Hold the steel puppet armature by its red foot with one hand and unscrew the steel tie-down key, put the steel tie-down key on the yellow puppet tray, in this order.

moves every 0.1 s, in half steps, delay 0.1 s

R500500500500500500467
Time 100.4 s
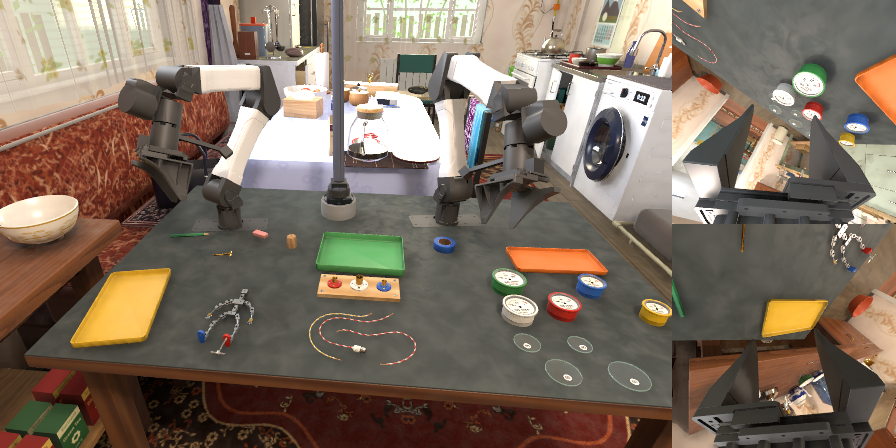C529 R417596446491585448560463429075 L586603431493585448588530537075

R503500492502498500500
R505500480502494502500
R511498455504486506500
R515492425505480510500
R523490399507474514500
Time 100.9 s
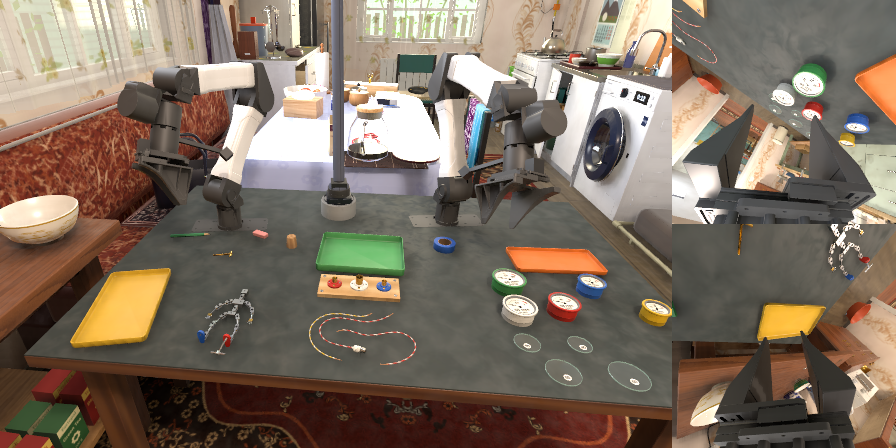C529 R419597441494587451566467432042 L586603431493585448588530537075

R531496386509470517500
R542504380509468517500
R550508381507468516500
R556512383505470516500
R561516388505472516500
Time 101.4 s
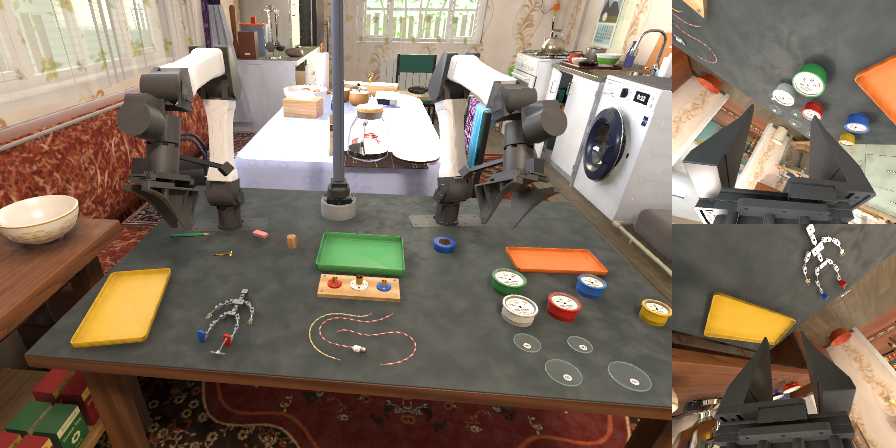C529 R429598415495590457585481450042 L586603431493585448588530537075

R567522392503470516500
R571528394503470518500
R573536400503470518500
R574546405501472516500
R561562422501476514500
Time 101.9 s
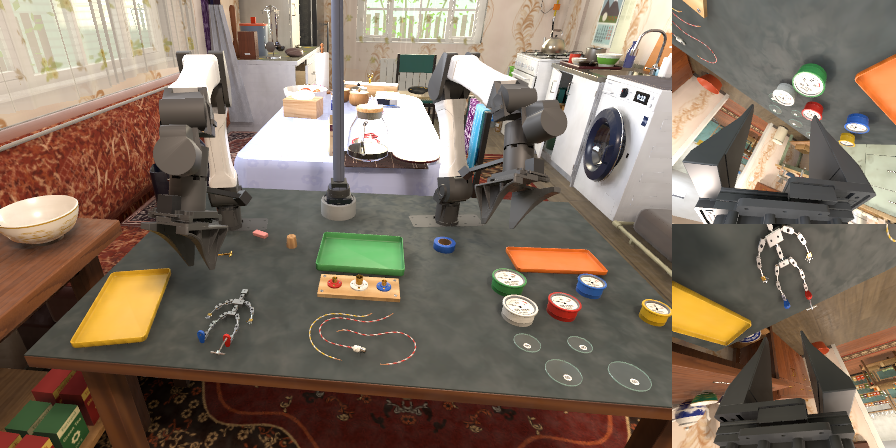C529 R446605392493591459596494472042 L586603431493585448588530537075

R540578440499484510500
R521574459
R510558475498496504500
R503542488
hold
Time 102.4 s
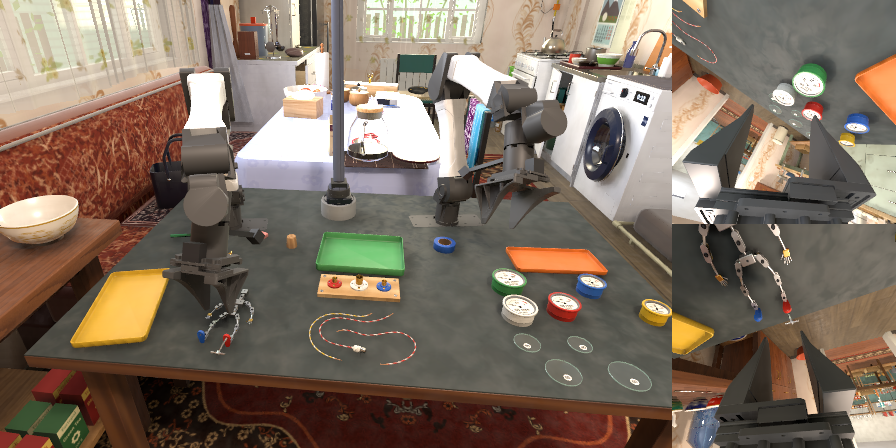C529 R453618381493590457598498480042 L586603431493585448588530537075

hold
hold
R502524502504496504494
R506532502504494506500
R510546505503490508500
R512554503503486508500
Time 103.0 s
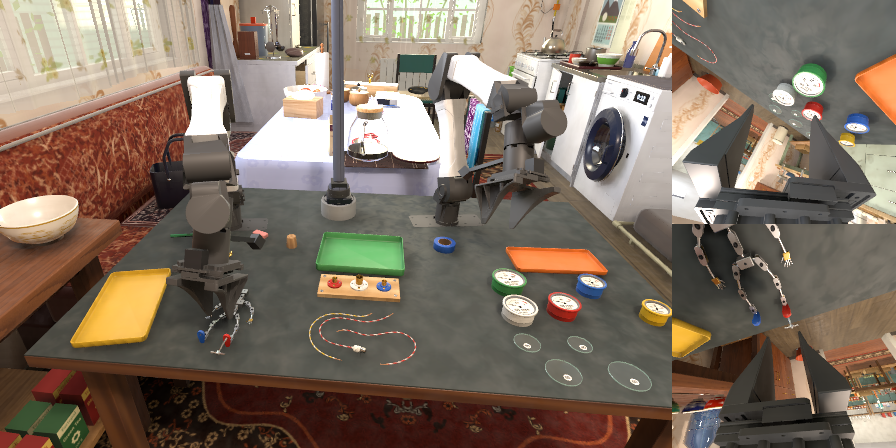C529 R453620380493590458598499481036 L586603431493585448588530537075

R510560501501488508500
R506562496501492508500
R502556496
R498544496
R498532500
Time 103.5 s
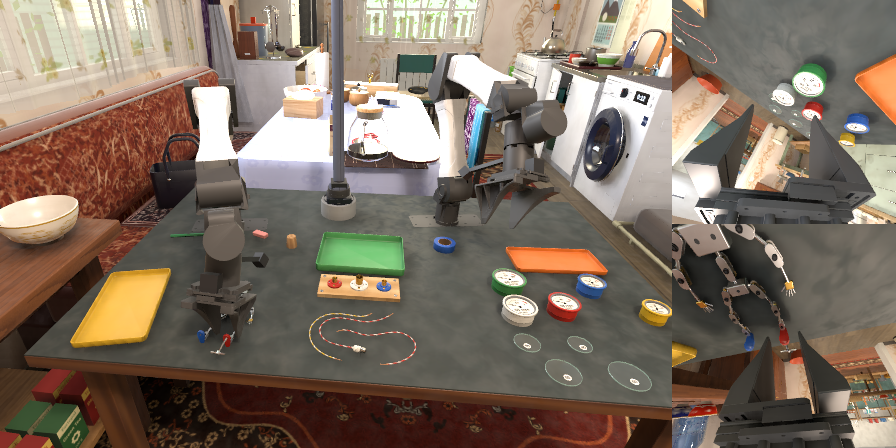C529 R456631380492590458599503488036 L586603431493585448588530537075

R500526502
hold
hold
hold
R498516502502498502464
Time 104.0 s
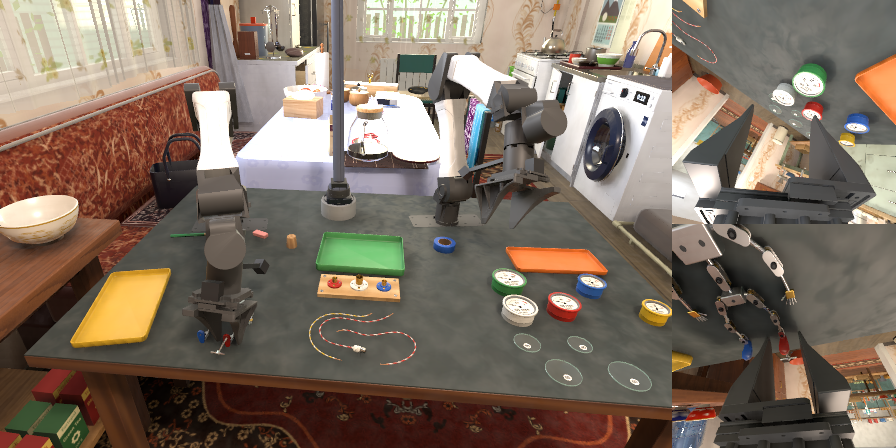C529 R456633380492590458599503488036 L586603431493585448588530537075

hold
R500516502
hold
hold
hold
R498508504 L494496498498508498469
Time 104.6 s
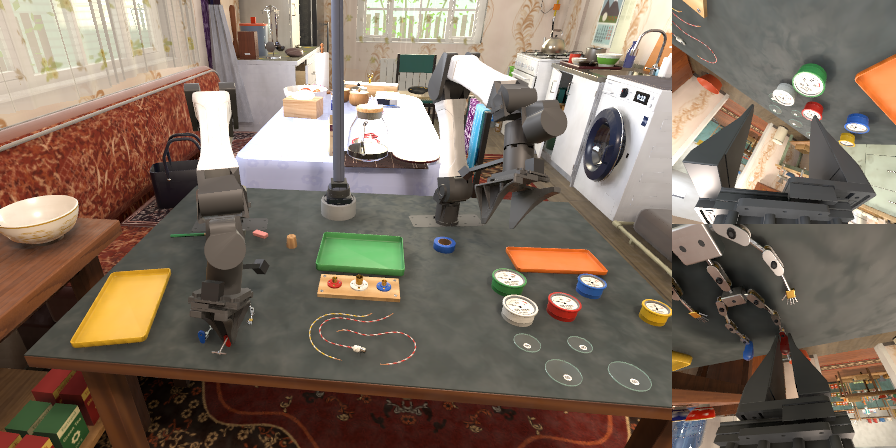C529 R455634380492590458599503488012 L586603431493585448588530537075

R498496504 L484492495494516496500
R501470510 L469484490488534493500
R503436516502496502500 L453474485481550489500
R505402522498492500500 L445464480473560486500
R512376529492484497500 L439458476469564484500
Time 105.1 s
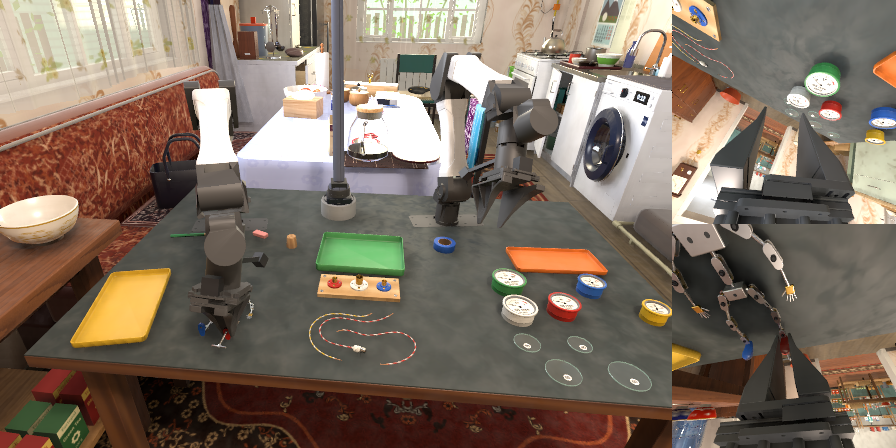C529 R455630383492592462599505489012 L580602430485583446596526512044

R519372543488472495500 L438456474467566484500
R527384554488462493500 L435458476465566484500
R528408560491454491500 L433460480463566486500
R526436564495446492500 L431460481461566485500
R524460562497444492500 L431460481461564485500
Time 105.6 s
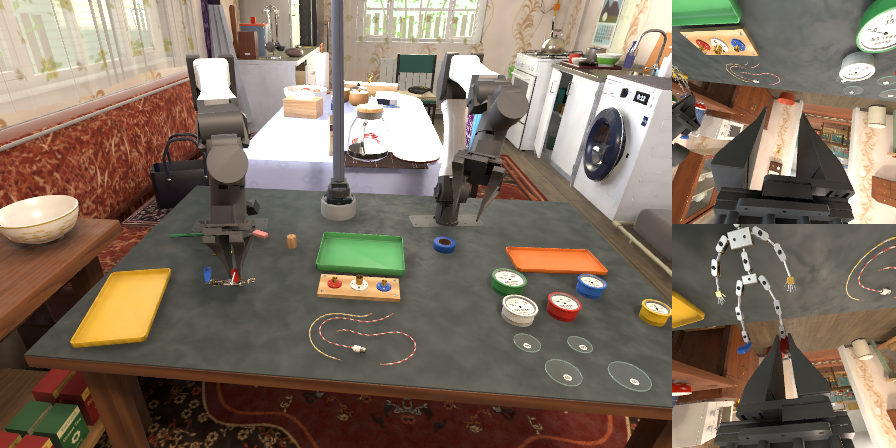C529 R460606393507589454599500515012 L565596426463572442589509456044

R524470558495442492500 L431462485461562485500
R525472554493442491500 L429464487459562487500
R523470548491442491500 L429464487457562487500
R525470546491440491500 L424468491455562489500
R525472548493442490500 L424472497455560489500
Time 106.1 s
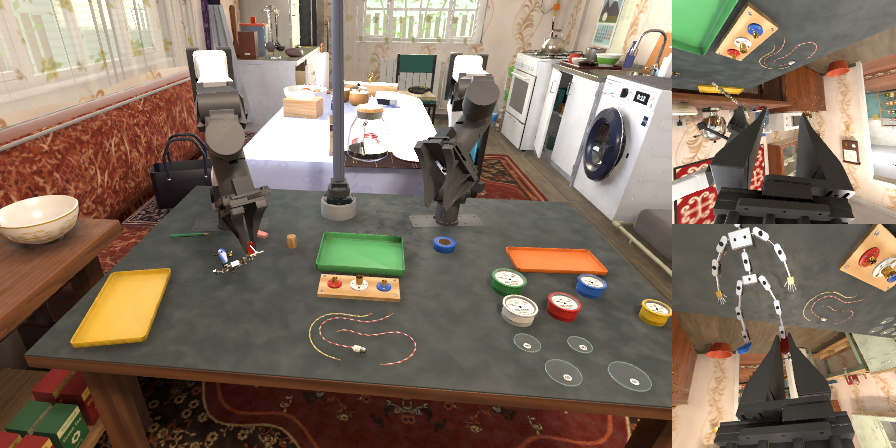C529 R464601403530586459584496554012 L551590423444562445559483421044

R523476548493442490500 L424480501456558491500
R521476547493442490500 L424484503456558491500
R521476547493442490500 L423486507454558493500
R519476547493444490500 L423490507452556495500
R519474545491444489500 L423496509452556495500
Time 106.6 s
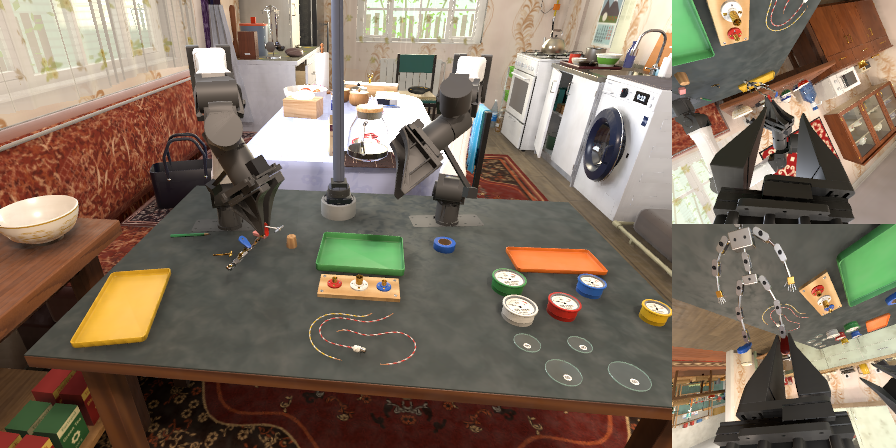C529 R469597415554581478545495589012 L531583423423547458511445417044

R519470543489444489500 L423498513452556495500
R517466539489446489500 L421498515450554499500
R518464533489450487500 L415502515448552501500
R517468523491462489500 L409508514448550501500
R513478515493474491500 L403512514446548502500
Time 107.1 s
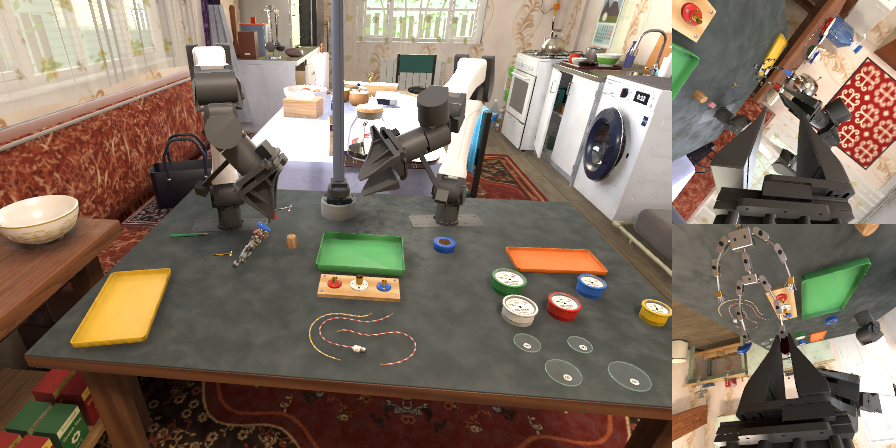C529 R473593425564577500503498600012 L513581425409535477480415451044

L401518514448544505500
R508492503498492496500 L403524510452538505500
L421524507462528504500
R508492501 L443522506474518502500
L470514506486510503500
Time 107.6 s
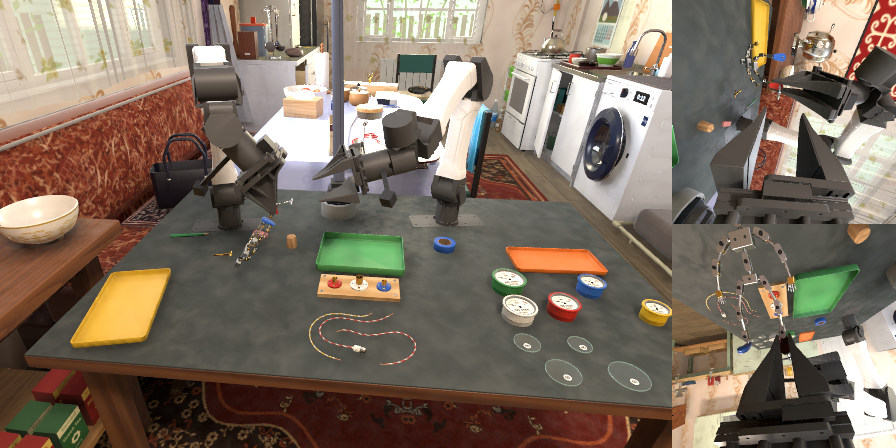C529 R473592426565576504495499600012 L492584426404527492474404494044

hold
hold
hold
L492514501502502498500
L486516499506502498500
L474518492510504501500
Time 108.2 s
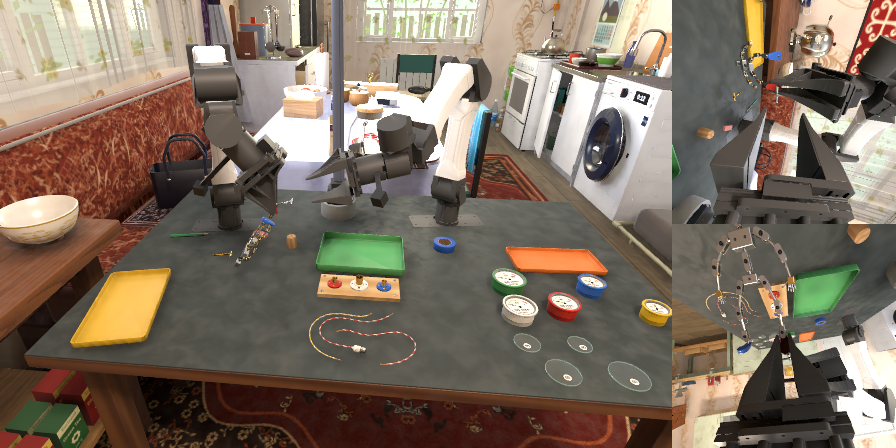C529 R473592426565576504495499600012 L489584427403525494475403498044

L465512486512504503500
L457502483510504505500
L455498487508504507500
L458498491
L468500496502502504500
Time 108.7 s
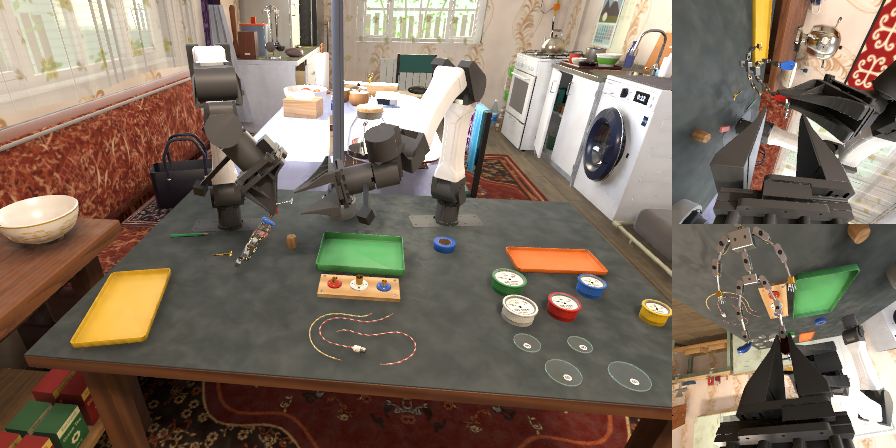C529 R473592426565576504495499600012 L483589424403526497475404489044

L476498498
L482496499
hold
hold
hold
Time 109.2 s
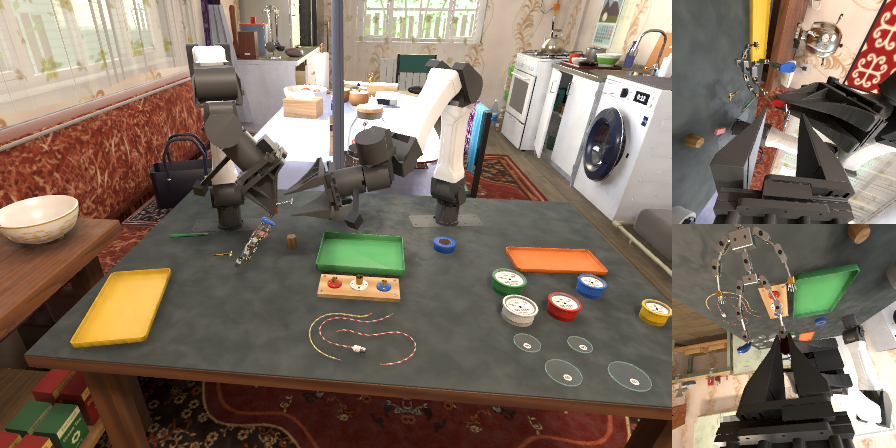C529 R473592426565576504495499600012 L479590424403525499475404488044

L494486498510496501462
L498484498526490500500
L500494498552484497500
L502504496574480497500
L500506498598474498497
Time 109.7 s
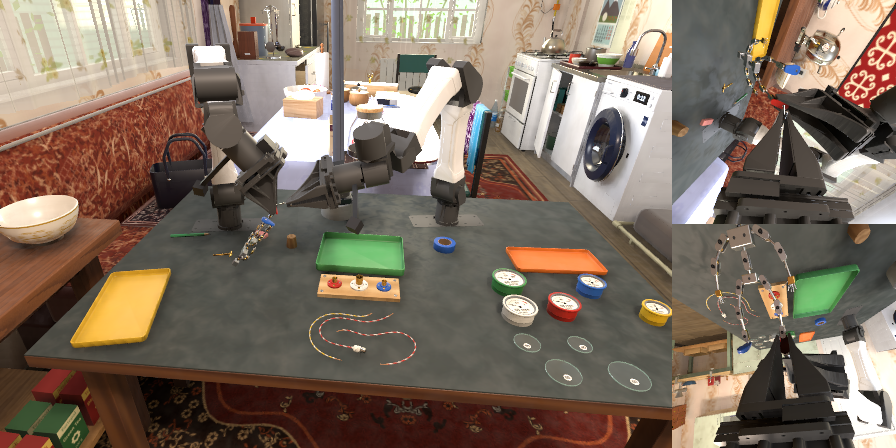C529 R473592426565576504495499600012 L479590424403526499476410464005

L498506500612470499500
L500506498618468500500
L500506496622468498507
L500506494622468498500
L499506492620466498500
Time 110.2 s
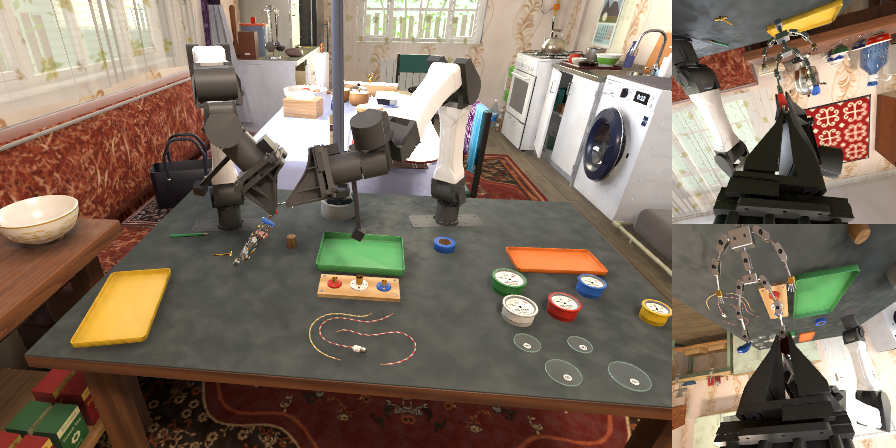C529 R473592426565576504495499600012 L479589424403526499492467406004

L499504490616466500500
L499504486614466501506
L501510488618466500500
L505518490620466498500
L507522490623466496500
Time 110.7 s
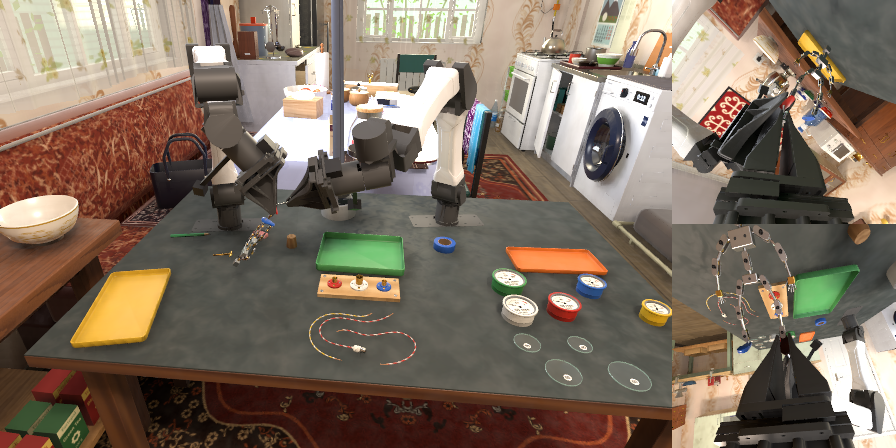C529 R473592426565576504495499600012 L478588425403524500517569430004

L509522491623466496500
L511524491625466496500
L512522493621468496500
L512514495612470497500
L512508497598474498500
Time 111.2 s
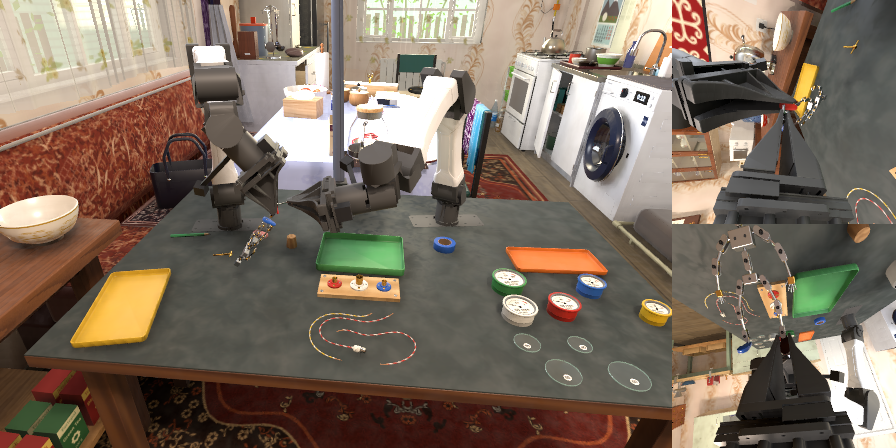C529 R473592426565575504495499600012 L478587425403524499523594524004

L512508499564484498500
hold
L512508501
hold
L512508501502498498540
L510508497486502497540
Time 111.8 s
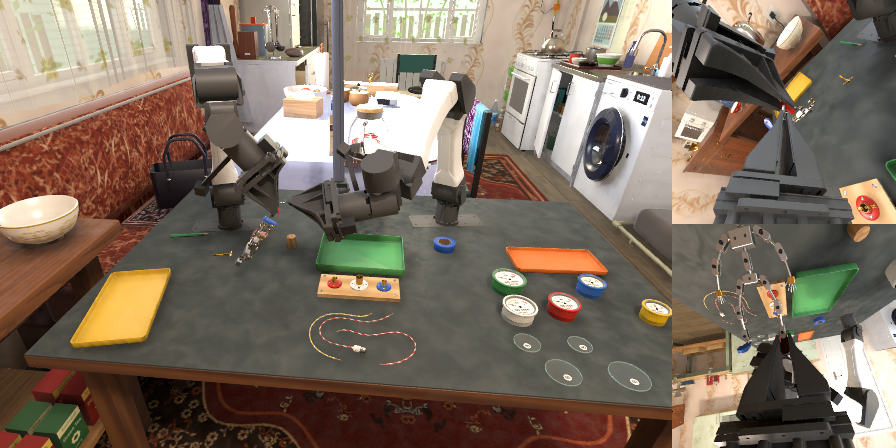C529 R474592426566575504495499600012 L478587424403524499519580557004

L510506495464506496537
L502498498428518495500
L494486502396528499500
L494482498378532500500
L496488500378532500500
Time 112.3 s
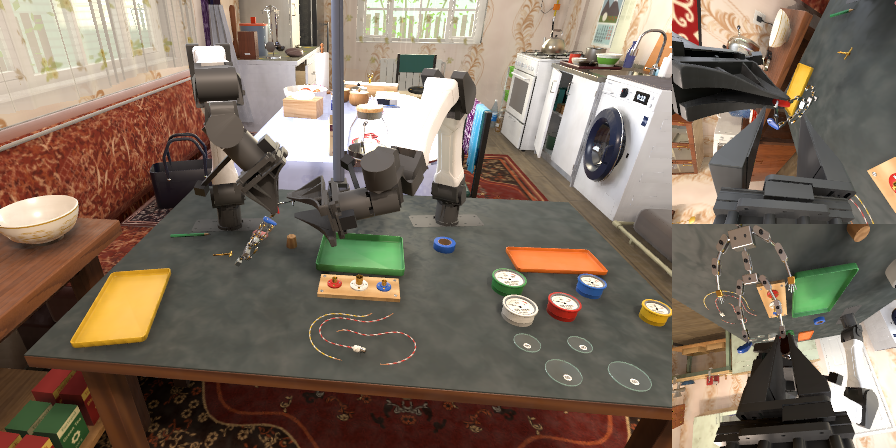C529 R474592426566575504495499600012 L479589425404527499525593527046

L498494506378532498500
L499494508380534498500
L498488506376534500500
L496482500374532502500
L498480500374532502500
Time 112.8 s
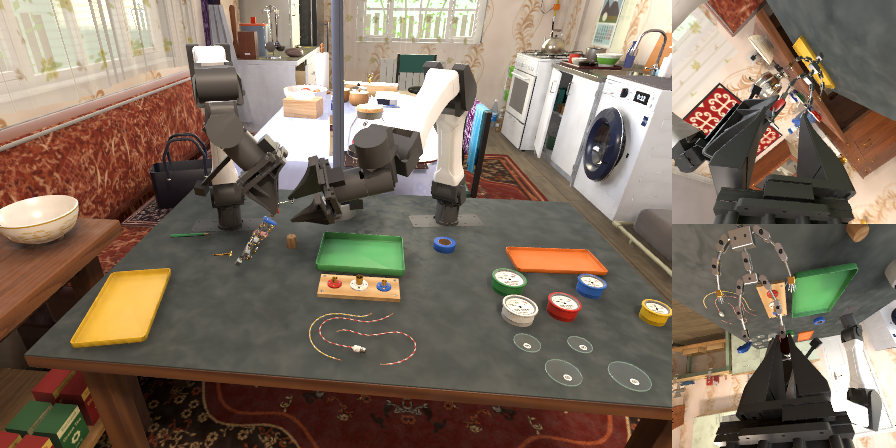C529 R474592426566575504495499600012 L479591425404527499517560422046

L502488504376532500500
L502494504378532500500
L502496504378530500500
L502494504378530500500
L500490504390528501500
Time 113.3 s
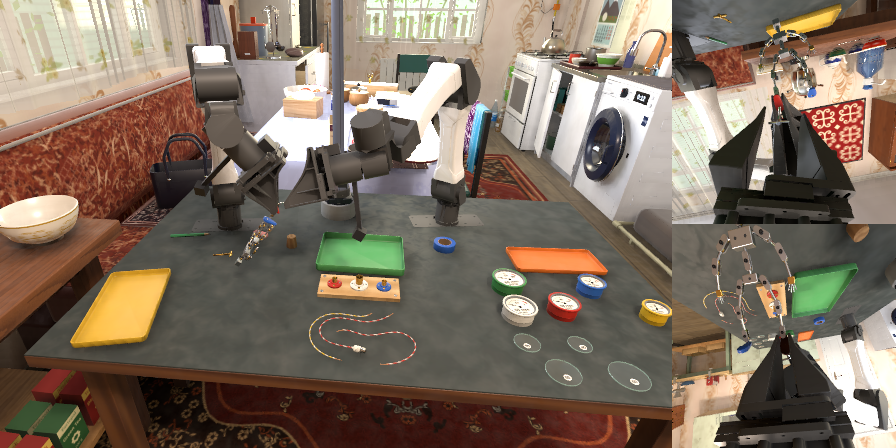C529 R474592426566575504495499600012 L479589424403526499491461408046

L500488504426518501500
L500488504466508502500
hold
hold
L506484504500498502460
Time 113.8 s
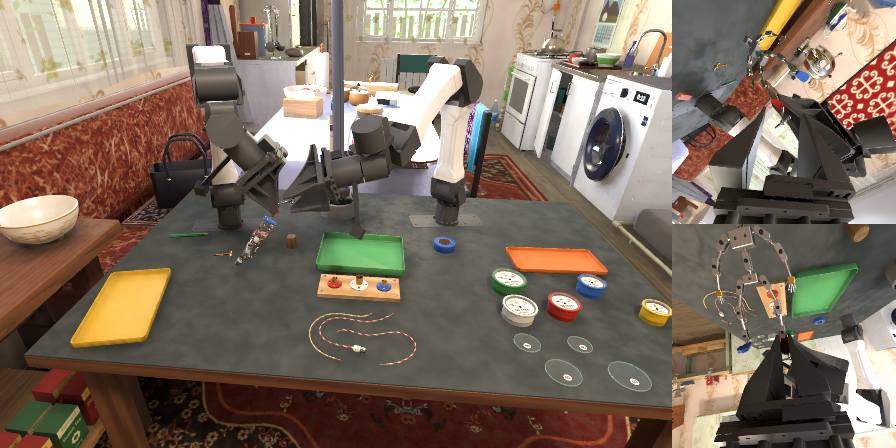C529 R474592426566575504495499600012 L479589424403526499480422441046

L510482505510496501500
L508496505538490498500
L502508502566482498500
L500506498590474500500
L500506496608470499500
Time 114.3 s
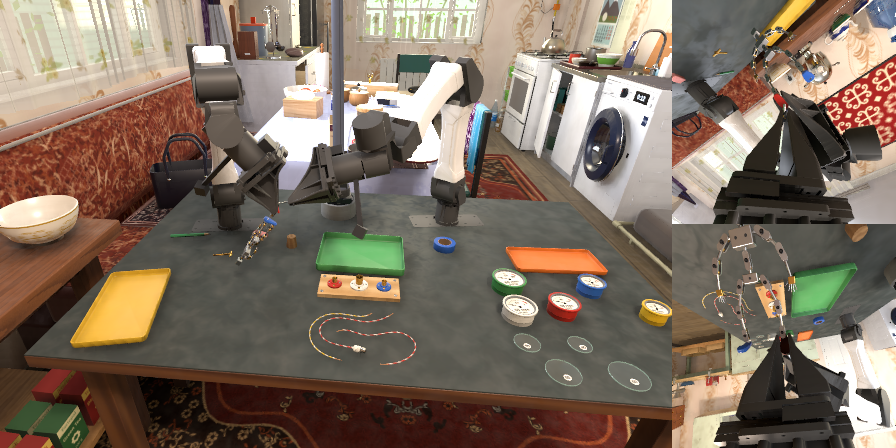C529 R474592427566575505495498600012 L480589425404527498484437424004

L500506496618468500497
L500506494618468500500
L499504492614468499500
L499504490614468501507
L503510490616468500500
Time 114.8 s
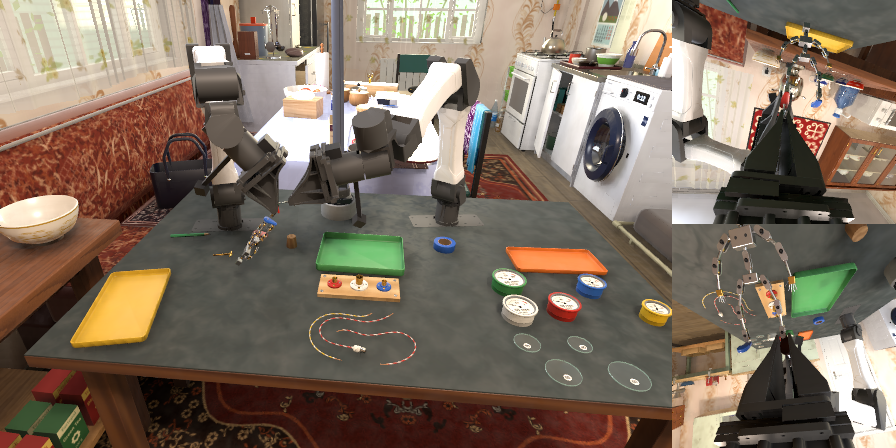C529 R474592427566575505495498600012 L480588426403526499508525404004

L506518494618468498500
L508520495619468496500
L510522495621468496500
L510522495623468496500
L512520497620468498500
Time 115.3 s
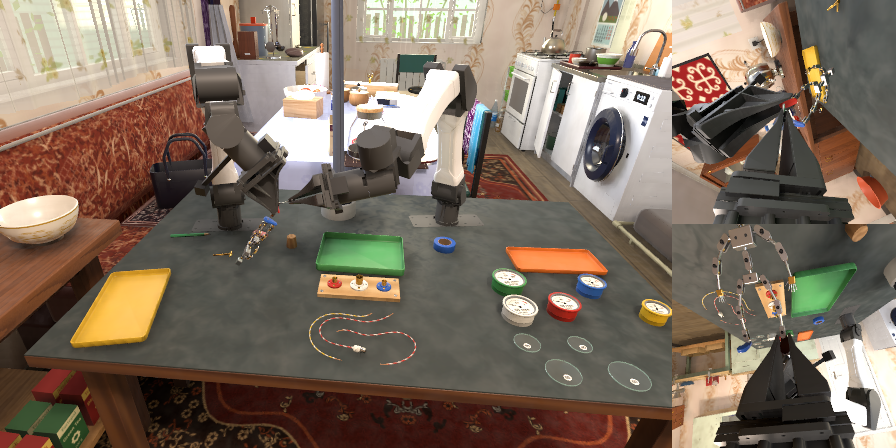C529 R474592427566575505495498600012 L479587425403525498524592470004

L514512499612470499500
L514504501596476500500
L514504503564484500500
L514504503
hold
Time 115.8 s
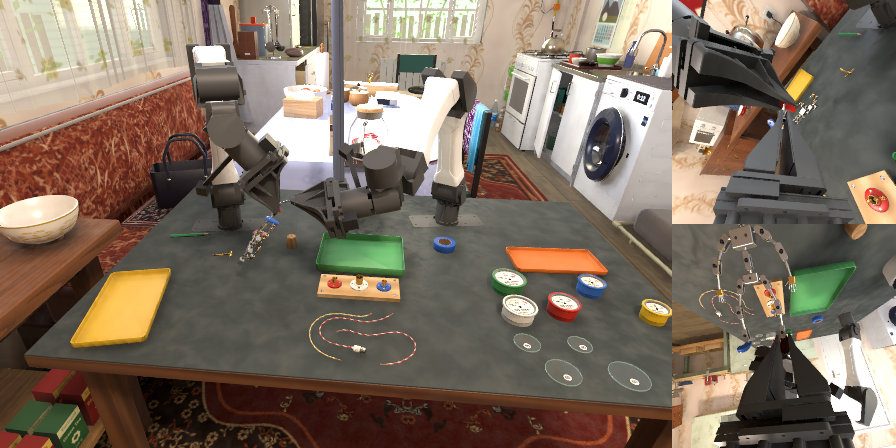C529 R474592427566575505494498600012 L480587425403525497520584551004

hold
L514500503486506497540
L514496503464512498540
L508496505430520495537
L498486506398528497500
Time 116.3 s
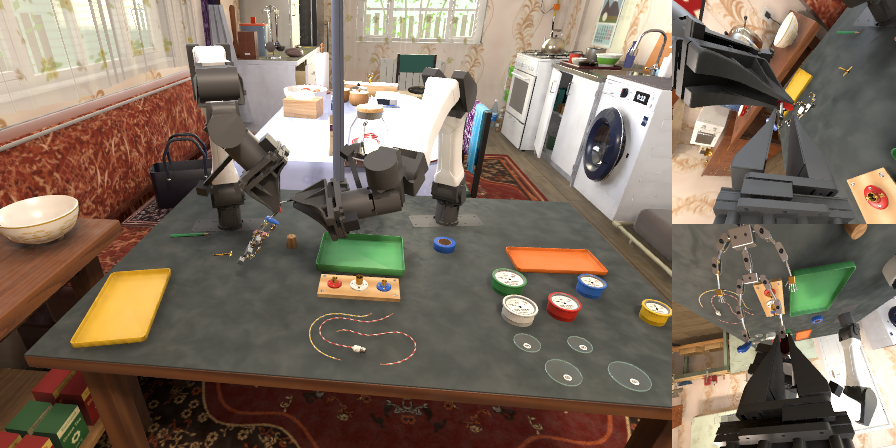C529 R474592427566575505494498600012 L481588425403526498522587544031

L494480502380532500500
L496480504376534502500
L497488508376534500500
L499492508378534498500
L500488502374534500500
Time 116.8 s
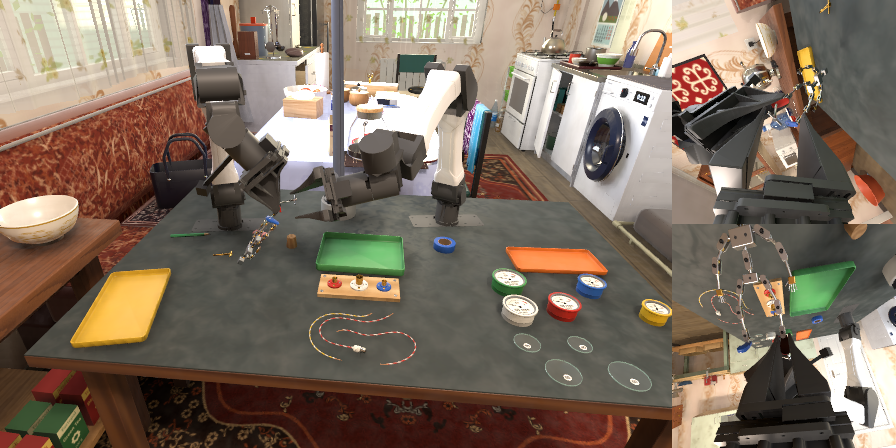C529 R474592427566575505494498600012 L481590426404527499524584451046

L498480500374534502500
L500482500374532502500
L502492504376532500500
L504498506376532498500
L502496504376532498500
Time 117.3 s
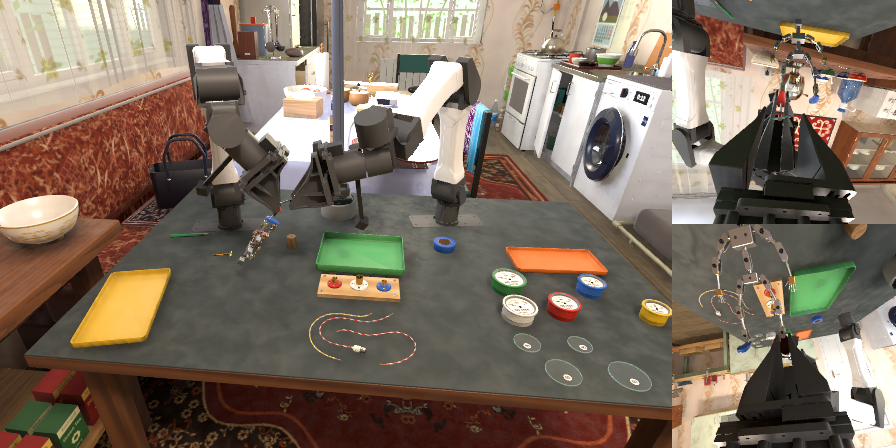C529 R474592427566575505494498600012 L480588426403526498501496400046

L502492504378532500500
L502488504390528501500
L502488504428518501500
hold
hold
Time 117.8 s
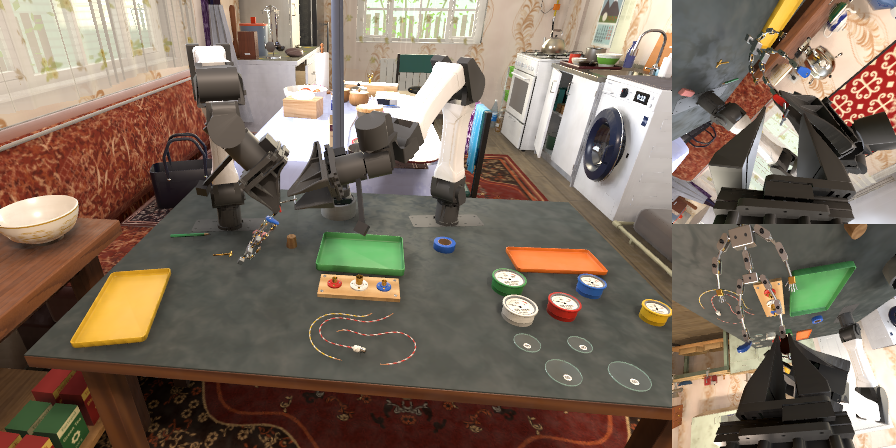C529 R474592427566575505494498600012 L481588426404527498479420443046

L502492504496500502500
hold
L500494504498500502460
L502502498512496501500
L504510494532490500500
L500508496554486500500
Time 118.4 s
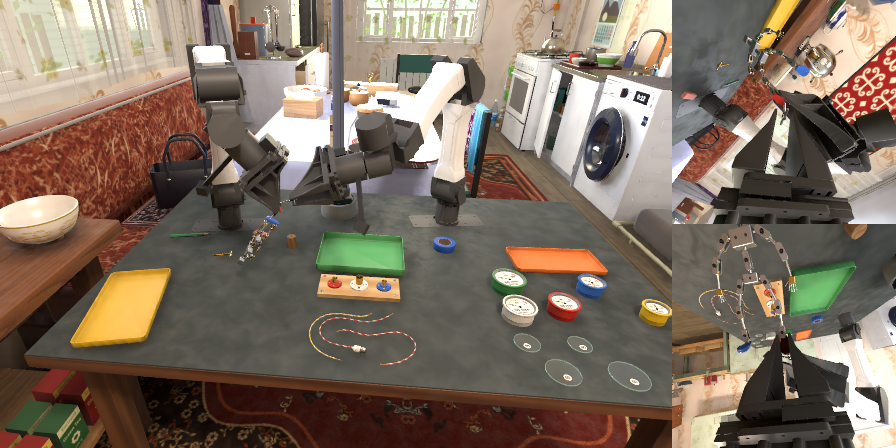C529 R474592427566575505494498600012 L481589426404527498480422441007

L500508496574480499500
L500508494592474500500
L500508494608470499497
L502508494616468500500
L502508494618468498500
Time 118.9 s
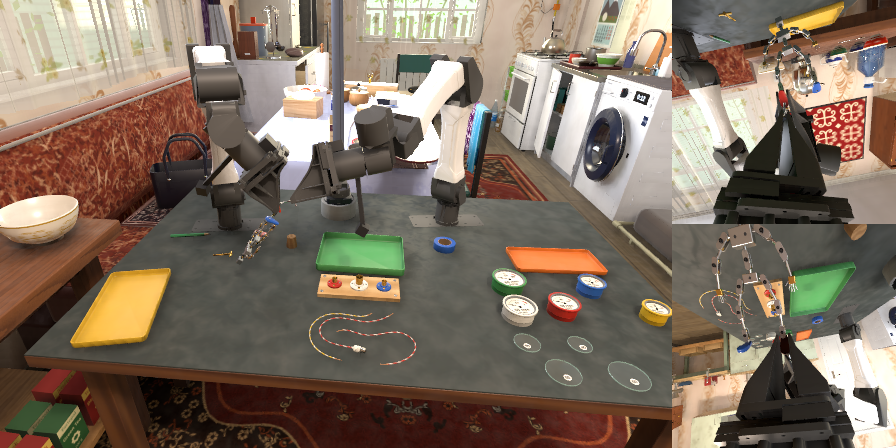C529 R474592427566575505494498600012 L481588426403526499496480402004

L503506492616468500507
L503506490614468501500
L505514492618466500500
L508522495620468498500
L510524497623468496500
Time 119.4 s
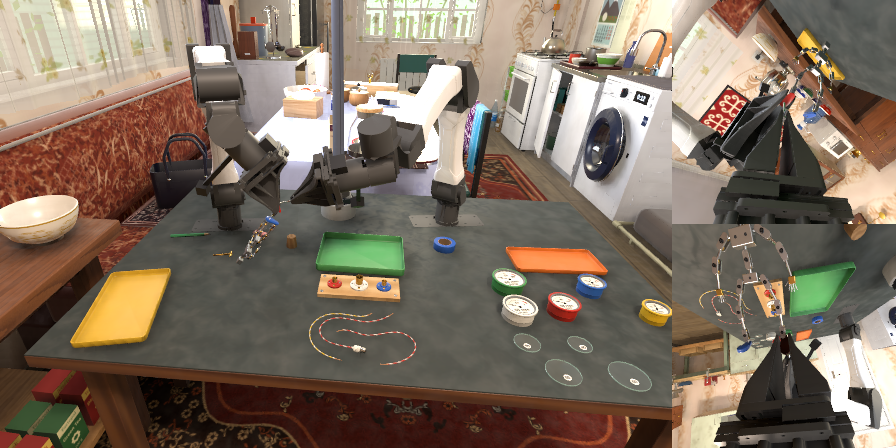C529 R474592427566575505494498600012 L480587426403524497519568430004

L512524499625470496500
L512524499625470496500
L514522501622470498500
L514514503614472499500
L516506505600476500500
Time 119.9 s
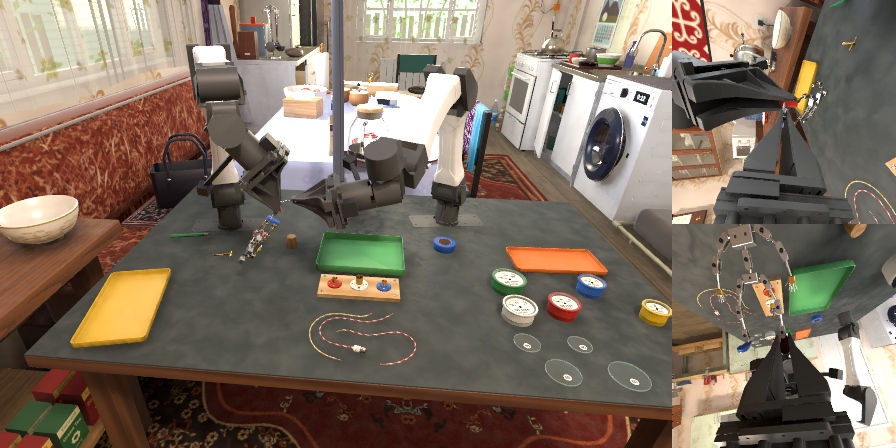C529 R475591427567574506494498600012 L481587425403525496523595523004

L514506505564486500500
hold
hold
hold
L514502505486506497540
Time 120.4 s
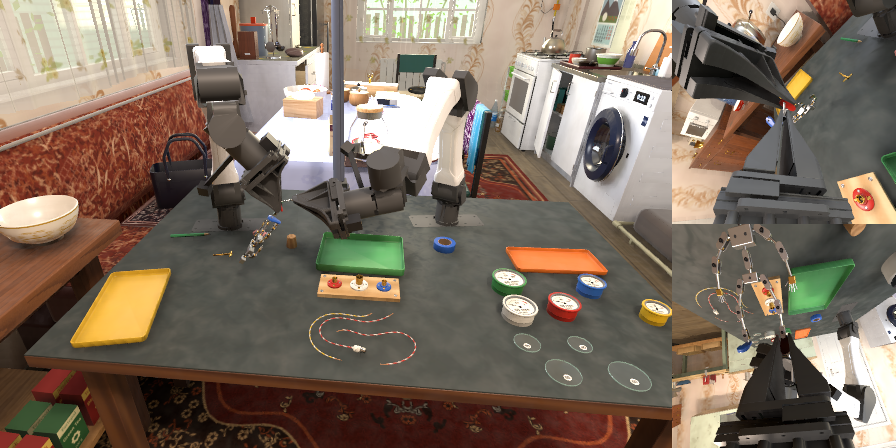C529 R475591427567574506493498600012 L481587425403525496518581556004

L514498505464512498540
L507498509430522495540
L497492508398528495519
L496484504380532498500
L498482502376534500500
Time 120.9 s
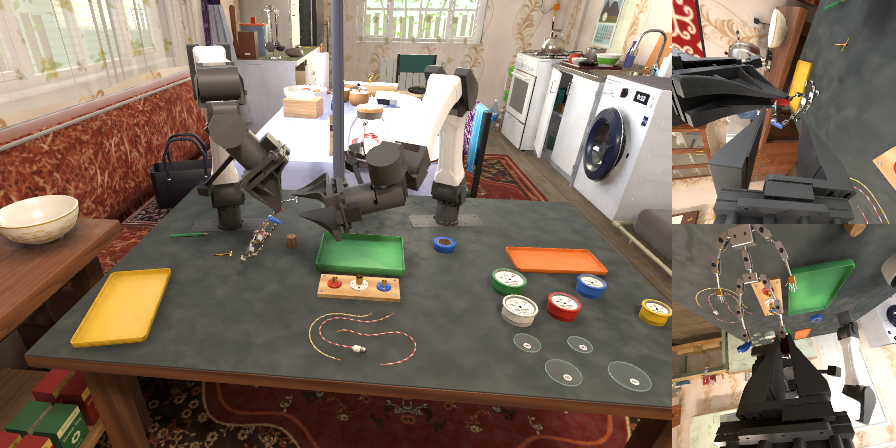C529 R475591427567574506493498600012 L482589426404527497527596504046

L499488508378536498500
L499492508378534498500
L500488504376534500500
L498482500374532502500
L500486502376532500500
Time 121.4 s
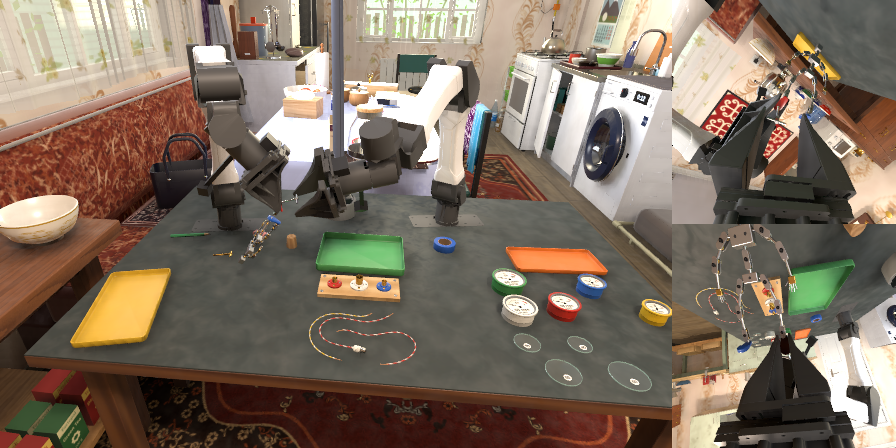C529 R475591427567574506493498600012 L482589426403526498515549414046

L502494504376532498500
L504498504378530496500
L504498504378530498500
L502492504380530498500
L502490504390528499500
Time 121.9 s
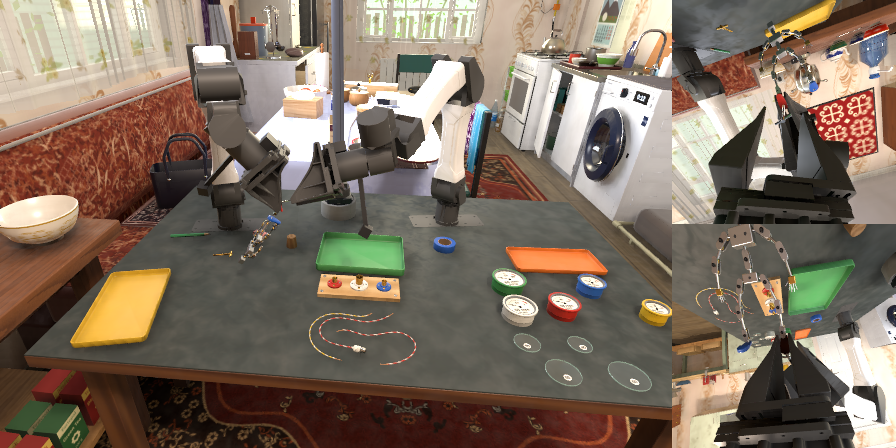C529 R475591427567574506493498600012 L482589426404526498491459409046

L500488504426520501500
L500490504466508502500
hold
hold
L500500500510498501460
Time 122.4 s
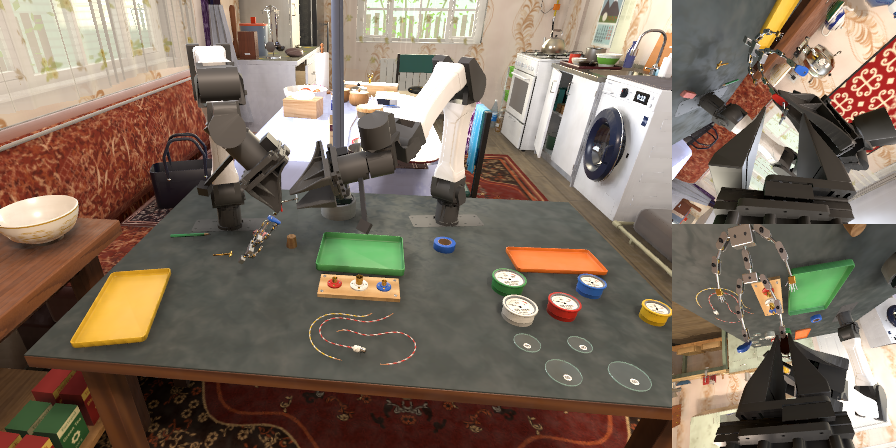C529 R475591427567574506493498600012 L482588426404526497480420443046

L498506496524494500500
L496504496548488499500
L494500494568482500500
L496504496592474502497
L498504496606470501500
